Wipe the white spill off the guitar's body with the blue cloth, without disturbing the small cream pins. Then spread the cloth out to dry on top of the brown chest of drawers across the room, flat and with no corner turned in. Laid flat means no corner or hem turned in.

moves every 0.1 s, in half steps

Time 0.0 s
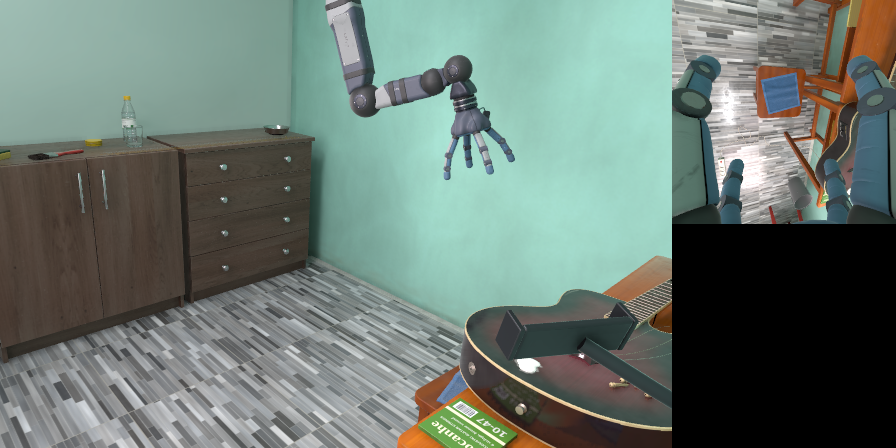C518 R598563577531594489502487401150t500414647i586500647m500586647r414500647e523528614

hold
R500502500500502500500
R496506501501508498500
R487512502502516494500
R480520503503526491500
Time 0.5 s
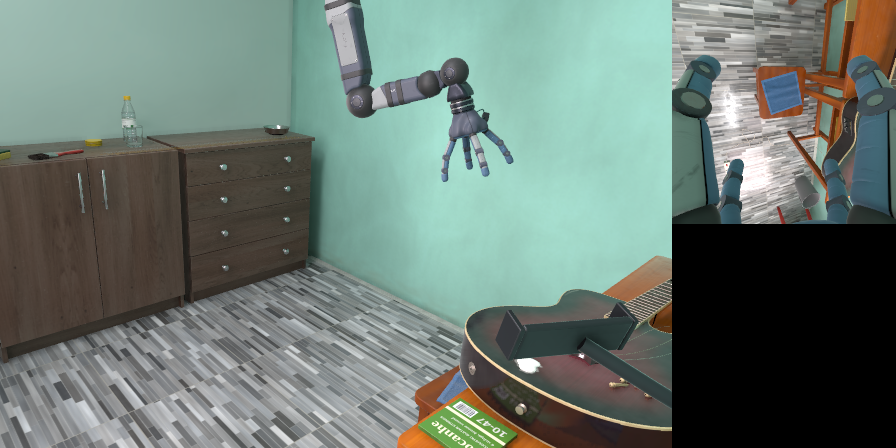C518 R596565577533593487493488401150t500414647i586500647m500586647r414500647e521529615

R472528507507538487500
R466530511508546484500
R460530516509552480500
R455528518513554477500
R454524522516556474500
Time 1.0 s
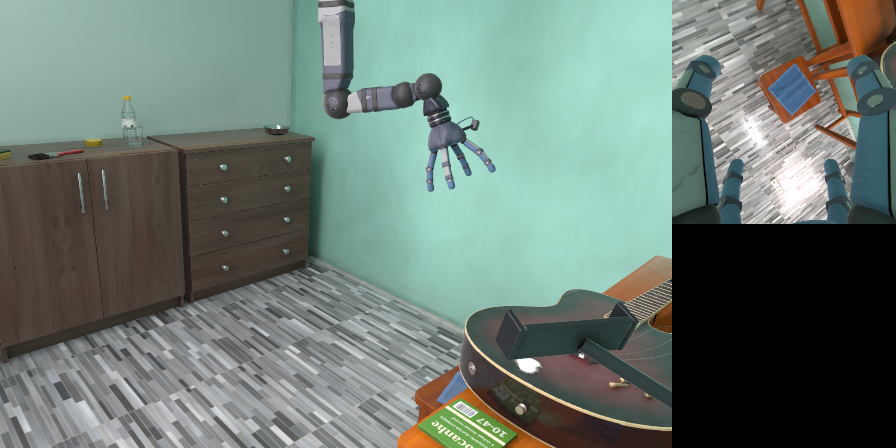C518 R586573580541589479448503415150t500414647i586500647m500586647r414500647e505531623

R453518524516556472500
R455512526519552471500
R458506528521548471500
R462502529520542473500
R468498525519534477500
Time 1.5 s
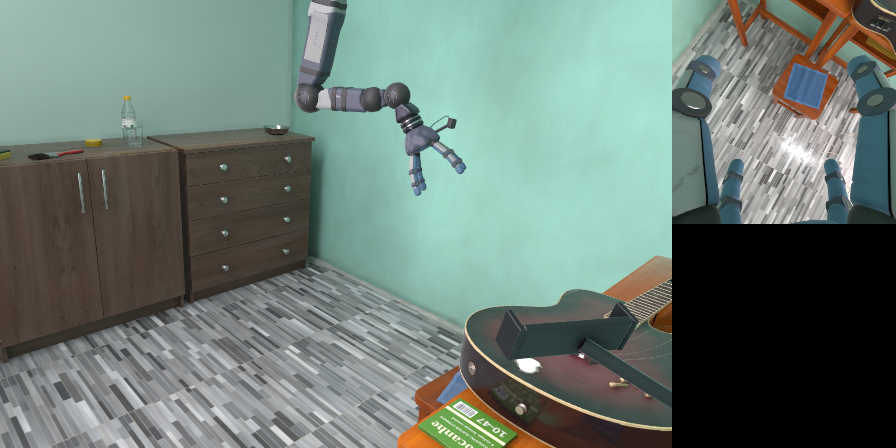C518 R575574587552581473421533448150t500414647i586500647m500586647r414500647e484529632

R476498521516528480500
R485498514511520487500
R491498507506510494500
hold
hold
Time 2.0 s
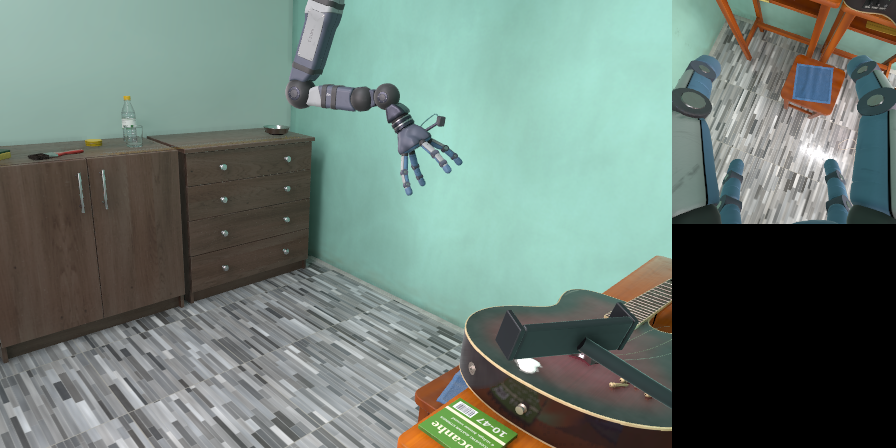C518 R572574589555579473419543461150t500414647i586500647m500586647r414500647e477527635

hold
B505500500
B515499498
B529499497
B542498496
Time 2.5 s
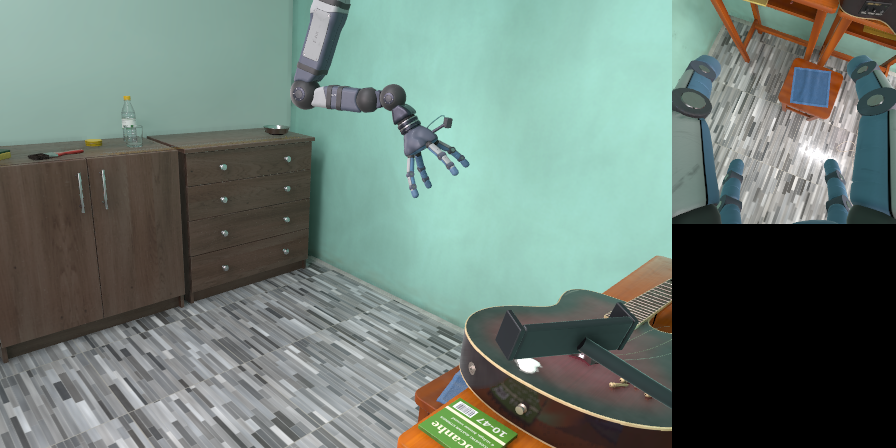C518 R577574583555579472418543462150t500414647i586500647m500586647r414500647e481527631

B551497495
B558497494
B561497494
B560497494
B556497494
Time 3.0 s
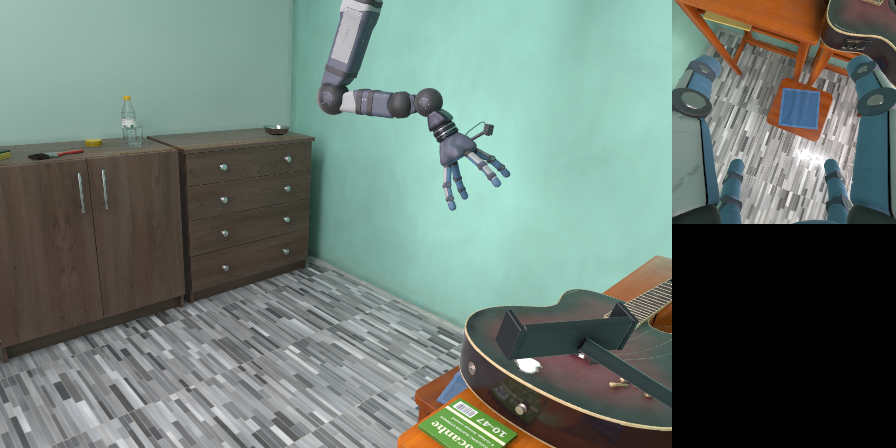C518 R596574556554579471418543464150t500414647i586500647m500586647r414500647e501527607

B549498495
B538498496
B526499497
B512499499
hold
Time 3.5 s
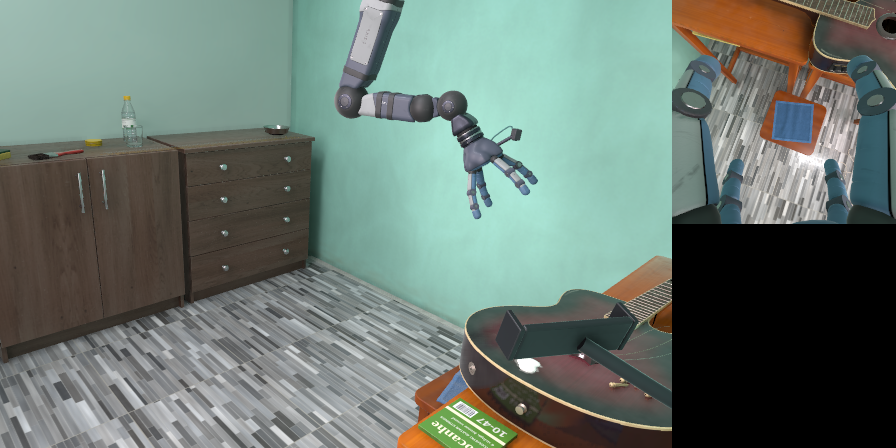C518 R606574543554579471417543465150t500414647i586500647m500586647r414500647e513527593

hold
hold
hold
hold
hold
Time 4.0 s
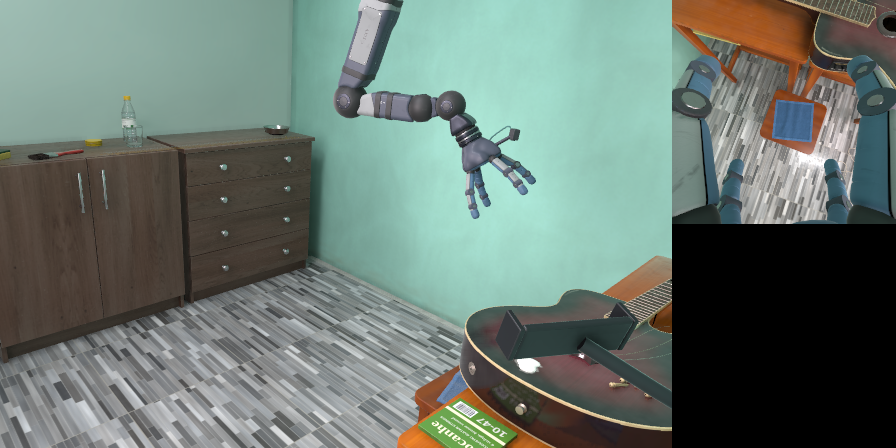C518 R605574544554579471417543464150t500414647i586500647m500586647r414500647e512527593

R500506500
R500514500e500514500
R500522500e500528500
R500530500e500536500
R500538500e500538500
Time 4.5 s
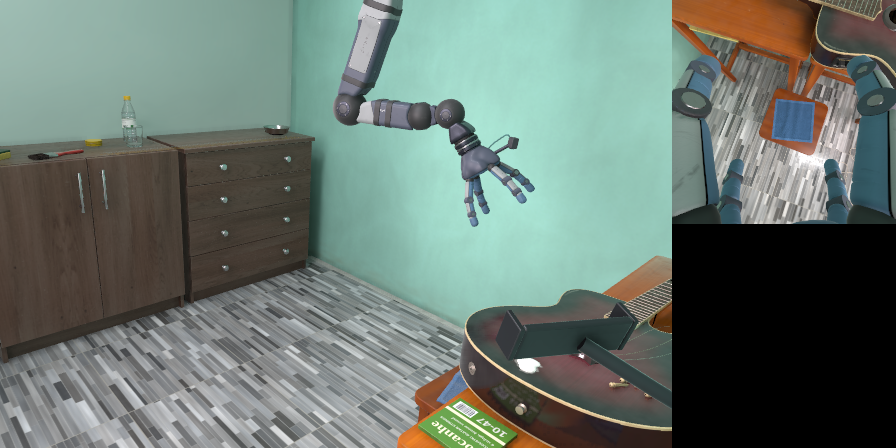C518 R605580543554579471417543464150t500414647i586500647m500586647r414500647e512532593

R500546500e500540500
R500552500e500540500
R500546500e500540500
R500544500e500540500
R500538500e500540500
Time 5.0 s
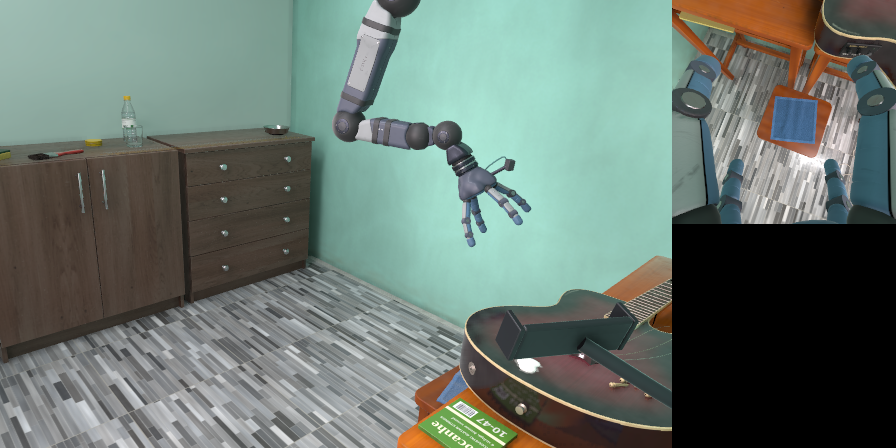C518 R605593543554579471417543464150t500414647i586500647m500586647r414500647e512543593

R500538500e500540500
R500540500e500540500
R500540500e500540500
R500540500e500540500
R500540500e500540500
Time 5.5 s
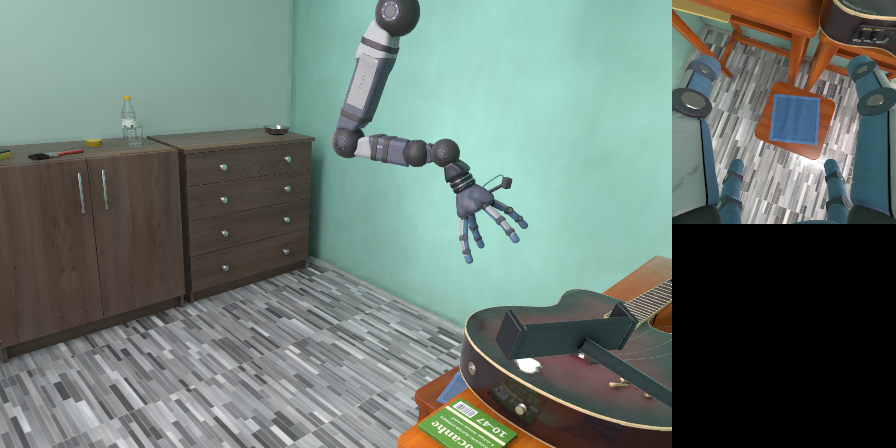C518 R605604543554579471417543464150t500414647i586500647m500586647r414500647e512554593

R500538500e500540500
R500538500e500540500
R500540500e500540500
R500540500e500540500
R500538500e500540500
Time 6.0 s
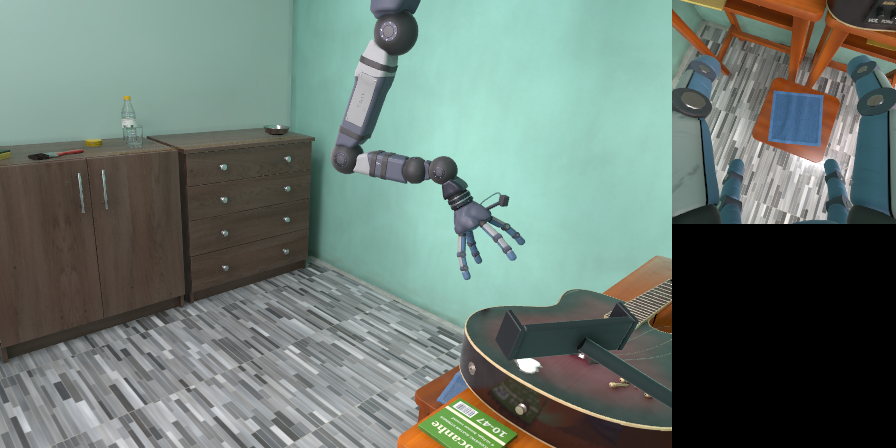C518 R605614543554579471417543464150t500414647i586500647m500586647r414500647e512565593

R500540500e500540500
R500540500e500540500
R500540500e500540500
R500540500e500540500
R500540500e500540500
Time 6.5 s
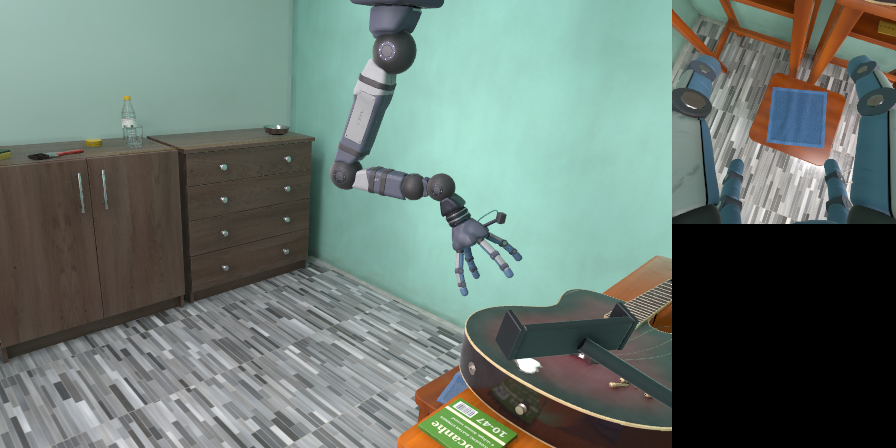C518 R605626543554579471417543464150t500414647i586500647m500586647r414500647e512576593

R500538500e500540500
R500538500e500540500
R500540500e500540500
R500540500e500540500
R500540500e500540500
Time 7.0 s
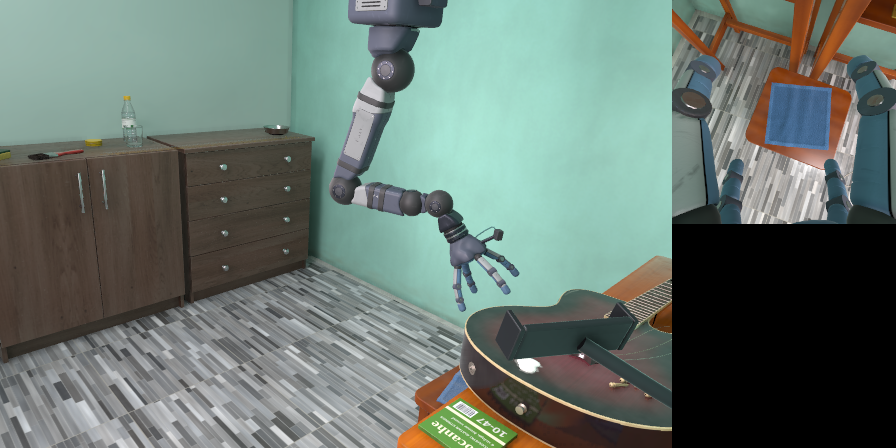C518 R605636543554579471417543464150t500414647i586500647m500586647r414500647e512587593

R500538500e500540500
R500532500e500540500
R500524500e500538500
R500516500e500524500
R500508500e500508500
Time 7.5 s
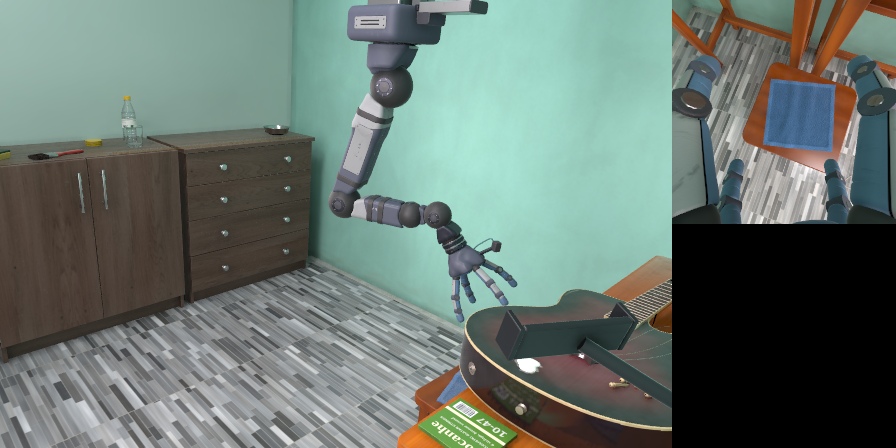C518 R605643543554579471417543464150t500414647i586500647m500586647r414500647e512596593

hold
hold
hold
R519528490500504500500t500503500i497500500m500498500r503500500
R535556479500506500500t500506500i494500500m500494500r506500500
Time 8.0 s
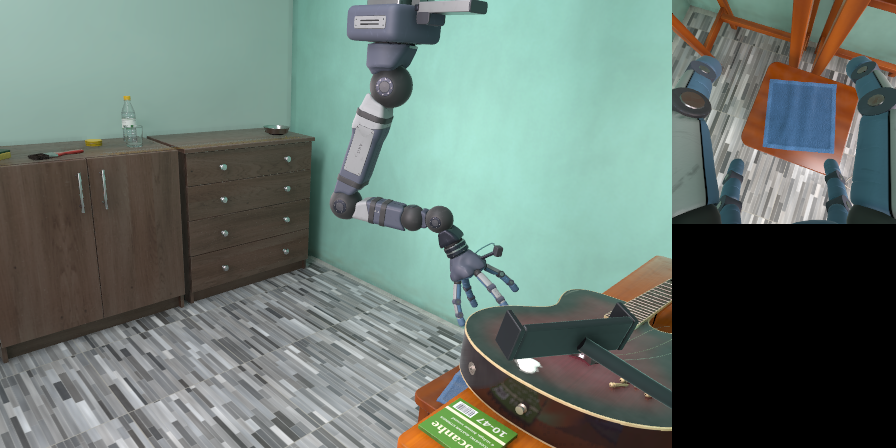C518 R608648542553579470416543466150t500416647i584500647m500584647r416500647e513597592

R545564474500506500500t500509500i491500500m500491500r509500500
R542564477500506500500t500510500i490500500m500490500r510500500
R542564479500508500500t500509500i490500500m500490500r510500500
R542564479500508500500t500507500i490500500m500490500r510500500
R536564481500506500500t500505500i489500500m500489500r511500500
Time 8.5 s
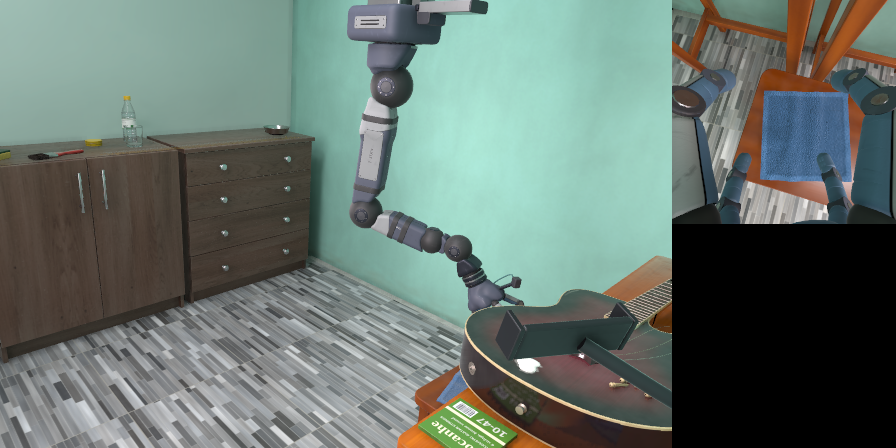C518 R620665536551579466414543472122t500430647i568500647m500568647r432500647e527600584

R527562484500504500500t500505500i489500500m500489500r511500500
R519556488t500506500i489500500m500489500r511500500
R513548492t500507500i489500500m500489500r511500500
R508546494t500508500i489500500m500489500r511500500
R504548495t500509500i490500500m500490500r509500500
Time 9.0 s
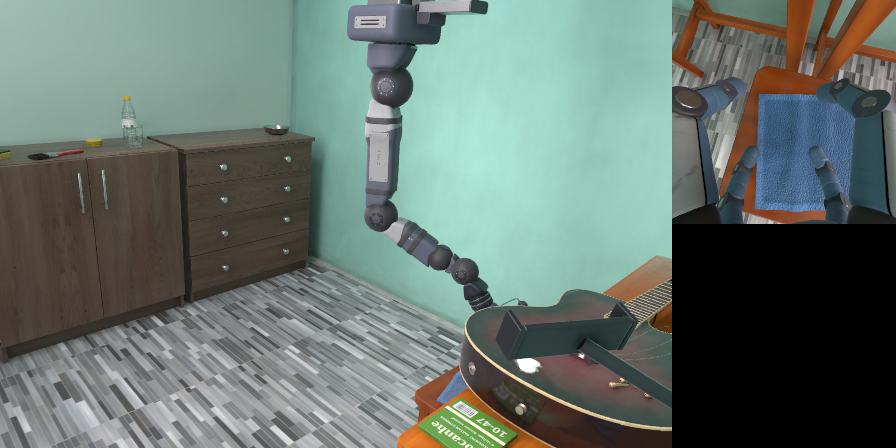C518 R624680533551579466414543473095t500441647i552500647m500552647r448500647e537601580

R504546495t500509500i495500500m500495500r505500500
R505544498t500509500i497500500m500497500r503500500
R503526499t500504500
R500508500t500505500
Rt500503499i495500499m500495499r505500499
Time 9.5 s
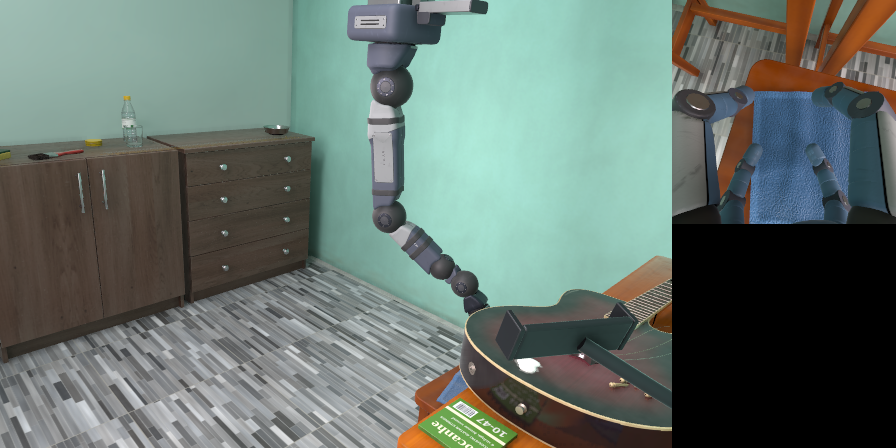C518 R625687532551579466414543473081t500451647i547500647m500548647r452500647e542601578

Rt500509498i486500497m500486497r514500497
R500504500t500502500i499500500m500498500r502500500
R500526500t500499501i504500501m500504501r496500501
R500546500t500497501
R503540499i504500500m500504500
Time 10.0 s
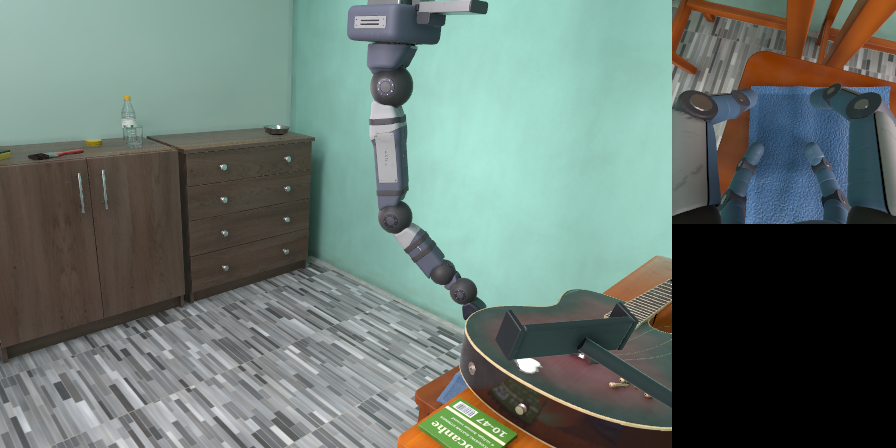C518 R625694532551579466414543473076t500453647i546500647m500546647r454500647e546600576

R500526500r498500500
R497518501
R500512500
R500506500
hold
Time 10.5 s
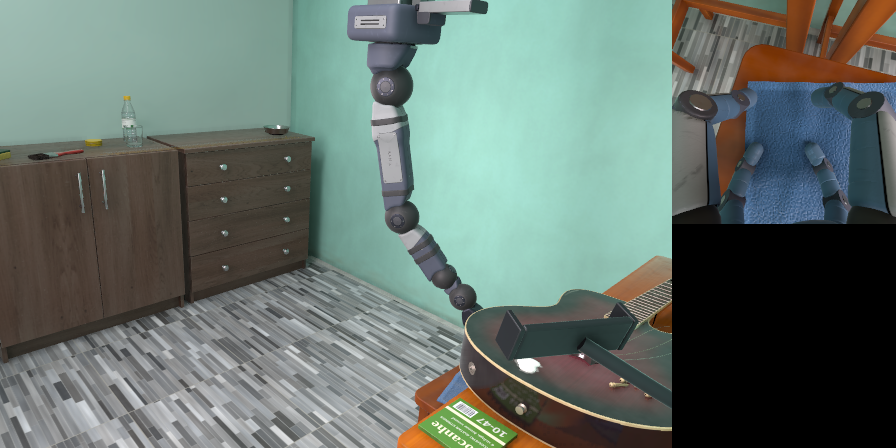C518 R625697532551579466414543473077t500453647i547500647m501546646r455499646e550600575

Rm499502501r498501500
hold
Rt500502500i498500500m499499501r501501500
R497504501t500505500i495500500m499495500r504501500
R497506503t500505500
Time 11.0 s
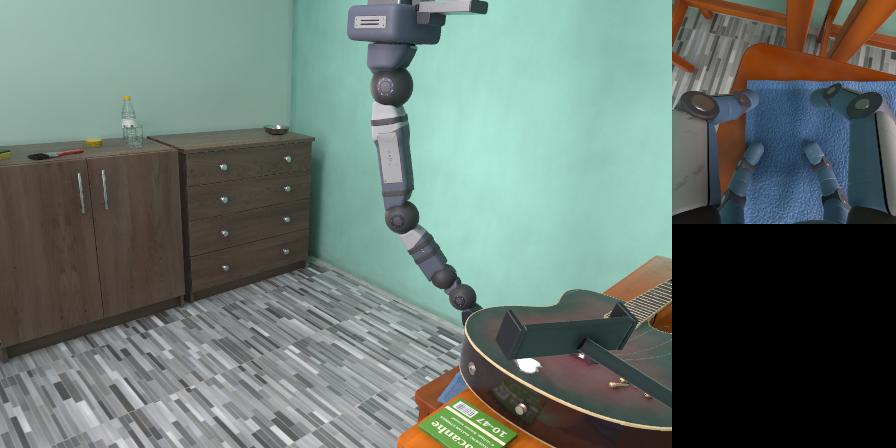C518 R624697532551579466414543473070t500456647i544500647m501542646r457499646e550600575

R497506503t500506500i495500500m499495500r504501501
R497504503t500506500i495500500m499496500r504501501
R497504503t500506500i495500500m499496501r504502501
R495506502t500506499i495500500m499496500r504502500
Rt500506500i495500500m499496500r505502500
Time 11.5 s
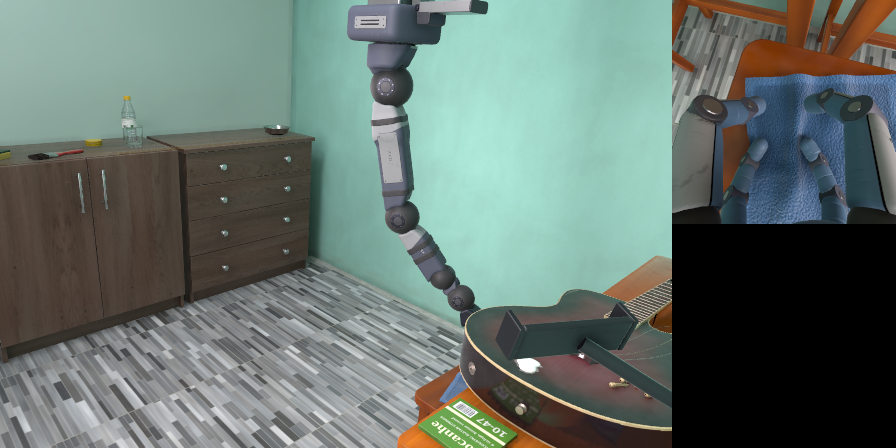C518 R624698533551579466414543473054t500465646i537500647m502535646r465498646e550600575

R495504502t500505500i495500500m498496500r504502500
R495504502t500505500i495500500m498496500r504502500
R495506502t500505500i495500500m498496501r504501501
R497506503t500505500i495500500m499496501r504501501
R497504503t500505500i495500500m499497501r504501501
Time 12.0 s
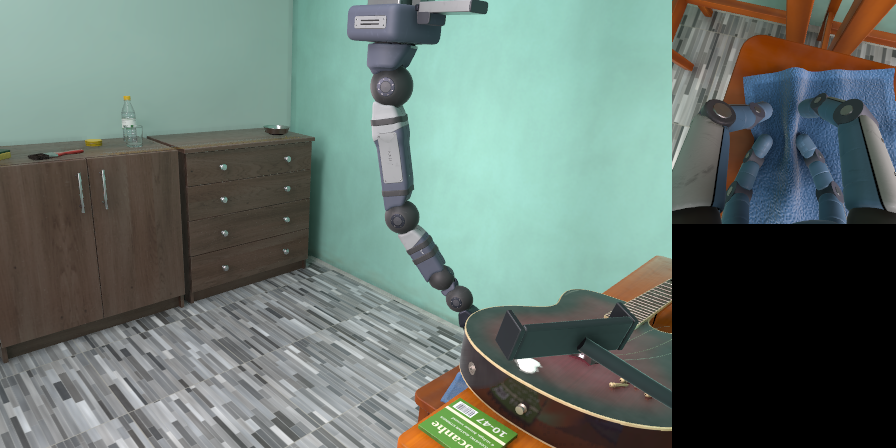C518 R623699534551579466414543473038t500473647i530500647m502528646r473499646e550600575

R497504503t500505500i495500500m498496500r504501500
R495504502t500505500i495500500m498496500r505501500
R495504502t500505500i495500500m498496500r504502500
R497506503t500505500i495500500m499496501r504501501
R497504503t500505500i495500500m499497501r504501501
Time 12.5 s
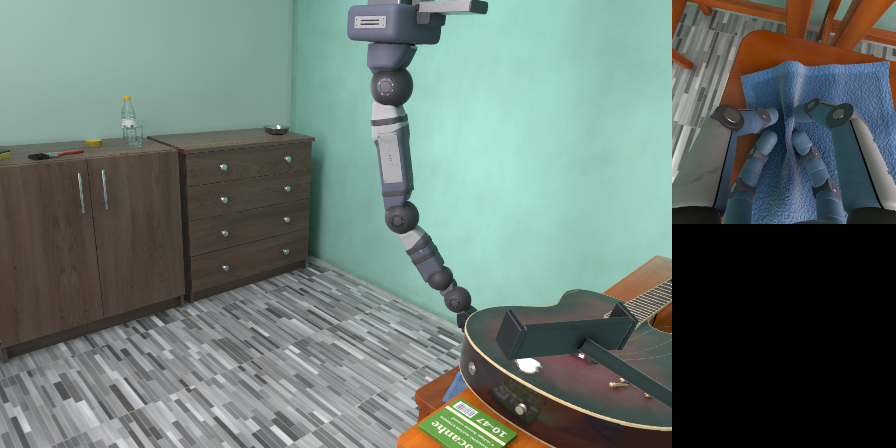C518 R622700534551579466414543473023t500481647i523500647m502520646r480499646e550600575

R497504503t500505500i495500500m498497501r504501501
R495506502t500505500i495500500m498496500r505502500
Rt500505500i495500500m498496500r505502500
R497504503t500505500i495500500m498496501r505502500
R497504503t500505500i494500500m498497501r504502501
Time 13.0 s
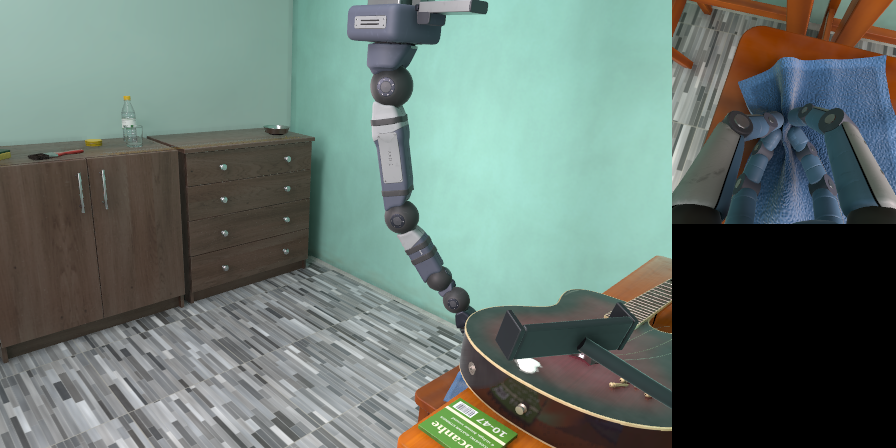C518 R621700535551579466414543473009t500489647i516500647m502514646r488498646e550600575

R495504502t500505500i494500500m498496501r505502500
R495504502t500505500i494500500m498495500r505502500
Rt500506500i494500500m497495500r506502500
R497500501t500507499i493500499m497494499r507502499
R495478496t500509498i491500498m497493499r508502499
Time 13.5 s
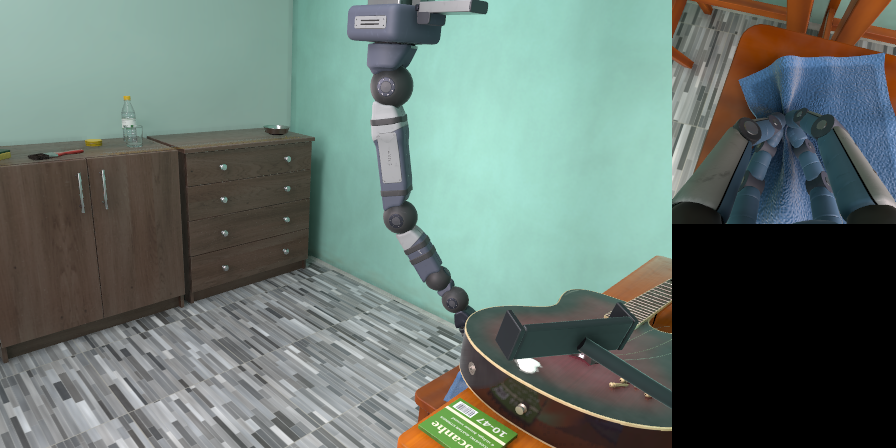C518 R621700535551579466414543473004t500492649i512501649m503512649r490499649e549600575

R491452488i490499497m497491498r511502500
R488436487t500510495i487499494m498488494r517501496
R490432488t500523486i471499481m498470481r531500479
R491430490t500533477i458499466m497458466r543500461
R486428491t500535473i455498460m497454460r546500454
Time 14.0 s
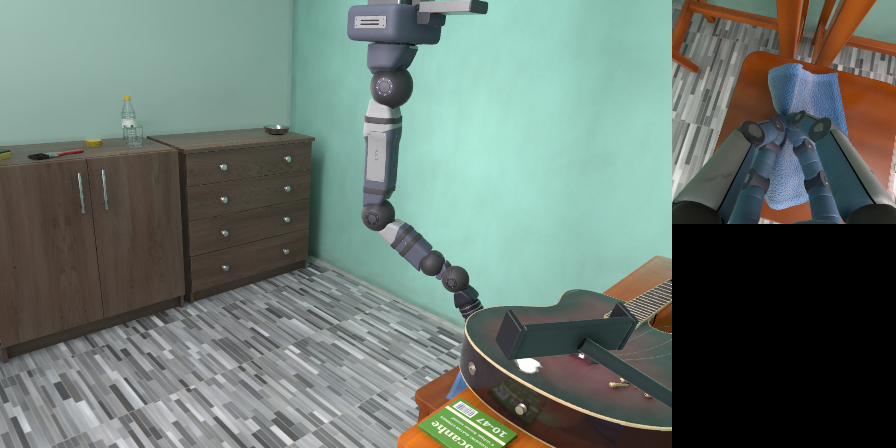C518 R618682532551579466414543473000t500495649i510502649m503510648r492500650e535601581

R482418498499502497500m497455462r546500457
R478410501497502497500
R475406504497500497500m497456462r545500458
R473406505497500497500
R473406505497500497500
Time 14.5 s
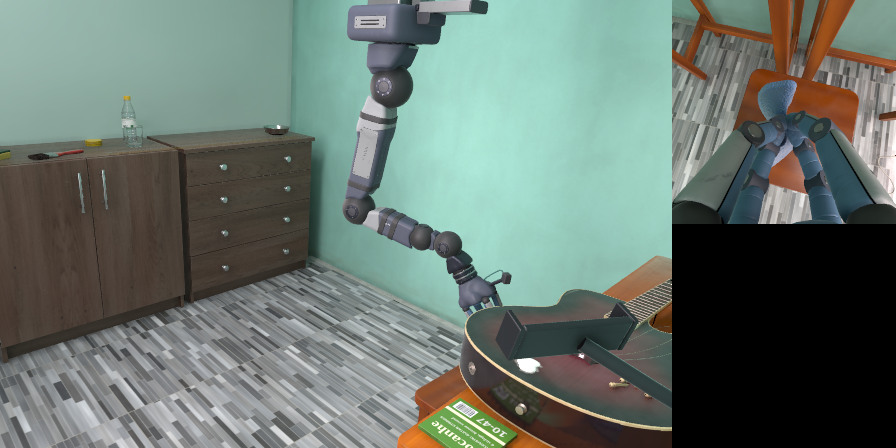C518 R611657533552577464415545472000t500495649i509502649m503510648r492500650e522599589

R475406506
R475406506499500497500
R477412505497500497500
R484446503
hold
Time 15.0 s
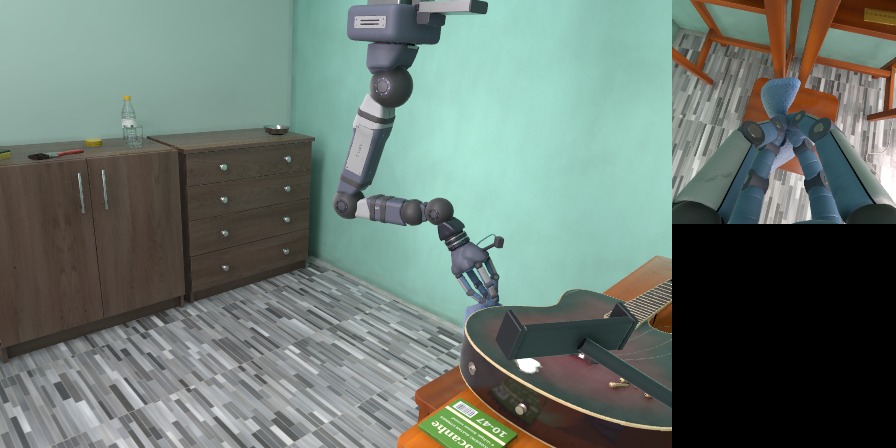C518 R605637534554576463416546472000t500495649i509502649m503510648r492500650e516597594

hold
hold
hold
hold
hold
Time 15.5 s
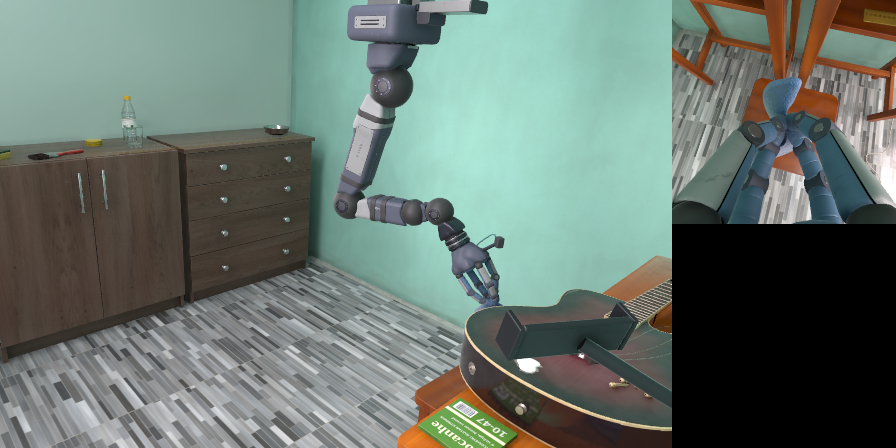C518 R605637534554576463416546472000t500495649i509502649m503510648r492500650e516597594

R500496500
R500490500e501490503
R500482500e501480503
R500474500e502472501
R500466500e502466501
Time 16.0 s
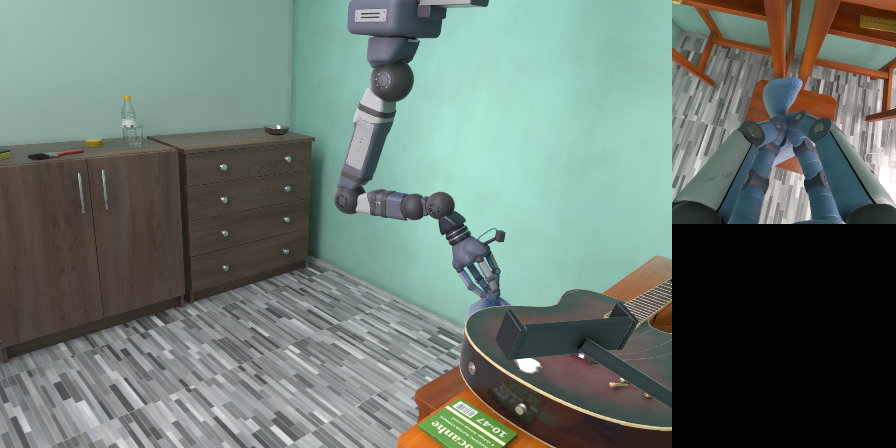C518 R605632534554576463416546472000t500495649i509502649m503510648r492500650e516594594

R500458500e502460501
R500452500e502458501
R500448500e503458499
R502454501e503458499
R502458501e500458500
